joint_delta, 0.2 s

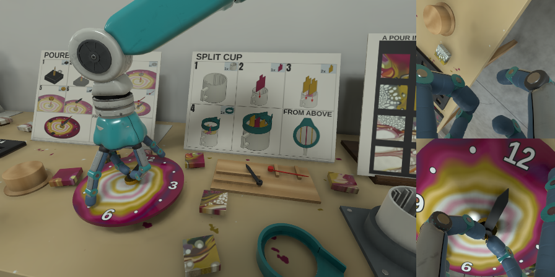R joints 89 29 -103 77 100 -62 -143, 493 -99 920, -1 0 -100, -91 -42 1, 8, tips 0 -10 110, 85 0 117, 0 11 111, -78 0 121. L joints 36 37 -31 120 36 -98 87, 480 203 1006, 50 -9 -86, -74 -57 -36, 32, tips 0 26 122, 19 0 91, 0 -20 123, -19 0 91. Torso joints 534. Base. Head -34 27. Camera 152 -51 1158, 74 -49 -45, -55 -83 0

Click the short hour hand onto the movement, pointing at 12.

R493496498494496504499492t500513490i497500502m500480483r502500501 L501500500498500501499499t500499499i500500500m500500500r500500500 B500500500 E500500
